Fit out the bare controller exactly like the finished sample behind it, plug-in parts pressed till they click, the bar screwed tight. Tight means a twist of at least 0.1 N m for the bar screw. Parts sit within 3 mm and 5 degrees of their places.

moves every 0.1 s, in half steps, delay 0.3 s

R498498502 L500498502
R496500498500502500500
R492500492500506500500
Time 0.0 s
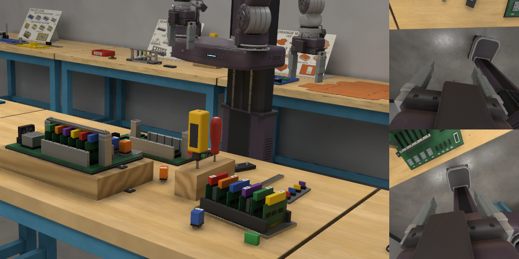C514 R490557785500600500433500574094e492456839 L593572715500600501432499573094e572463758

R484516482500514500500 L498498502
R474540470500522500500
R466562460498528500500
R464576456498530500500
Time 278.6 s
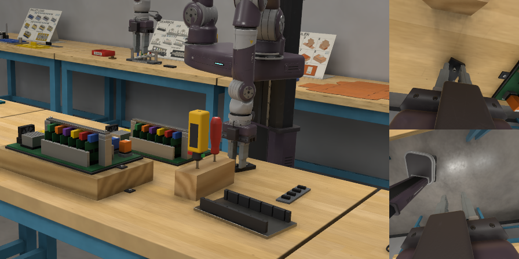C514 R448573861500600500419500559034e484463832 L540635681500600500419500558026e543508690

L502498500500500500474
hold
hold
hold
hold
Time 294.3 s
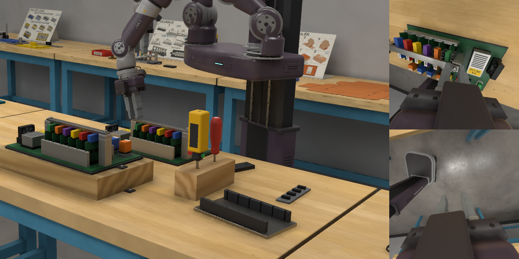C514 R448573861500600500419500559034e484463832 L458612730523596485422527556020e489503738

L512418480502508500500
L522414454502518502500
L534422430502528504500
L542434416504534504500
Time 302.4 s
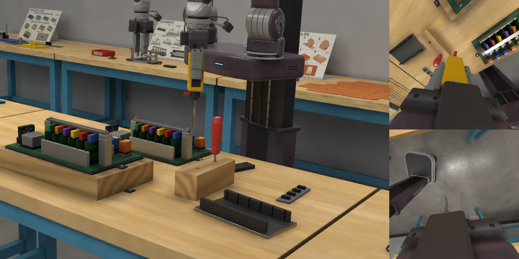C514 R448573861500600500419500559034e484463832 L506565660499600499489501599046e538462706

L492512590502446502500
L494516582504450502500
L496518572502456502500
L498516552502468500500
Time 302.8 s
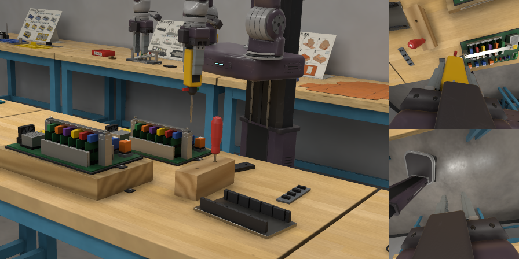C514 R448573861500600500419500559034e484463832 L503565682499600498445501583046e540459717

L498512534502480500500
L500506516502490502500
hold
hold
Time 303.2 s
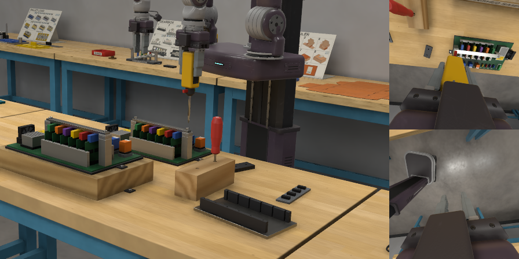C514 R448573861500600500419500559034e484463832 L502569697499600498422500562046e540458723

hold
hold
hold
L500498500
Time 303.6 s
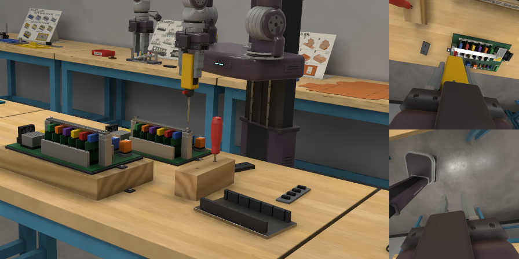C514 R448573861500600500419500559034e484463832 L502570699498600499419499558046e540459723

hold
L500498498
L502498498
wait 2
L500506500502500498500
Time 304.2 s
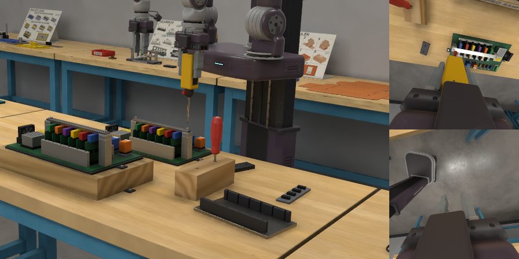C514 R448573861500600500419500559034e484463832 L501570699498600499419499559046e539459723

L498512500502500496500
L498512498
L498508498
L502506500
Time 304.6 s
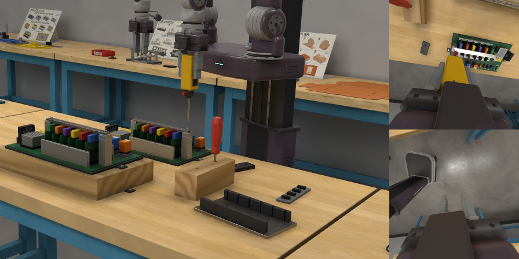C514 R448573861500600500419500559034e484463832 L501572699500600500419500558046e539459722

L502504500
L502504500
L502508500502500500500
hold
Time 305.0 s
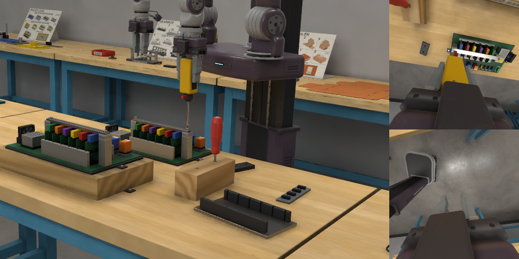C514 R448573861500600500419500559034e484463832 L501574699500600499419501558046e536460721

L502510500
hold
L502512500
hold
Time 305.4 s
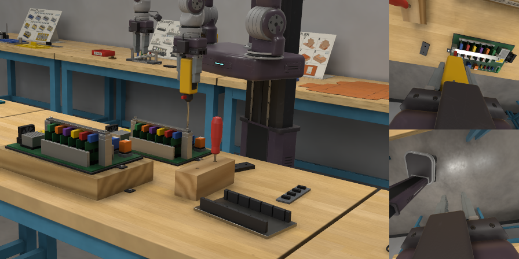C514 R448573861500600500419500559034e484463832 L501574699500600499419501558046e536460721

hold
L502512500
hold
L502512500
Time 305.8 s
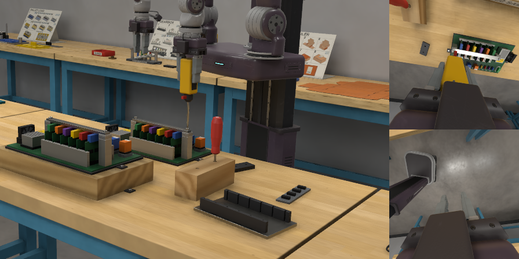C514 R448573861500600500419500559034e484464832 L501574699500600499419501558046e535461721

hold
L502512500
hold
L502512500
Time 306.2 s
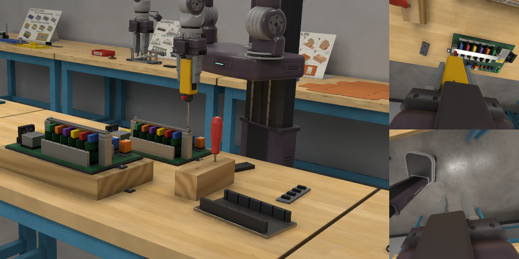C514 R448573861500600500419500559034e484464832 L501574699501600499419501558046e535461721

L502512500
hold
L502512500
hold
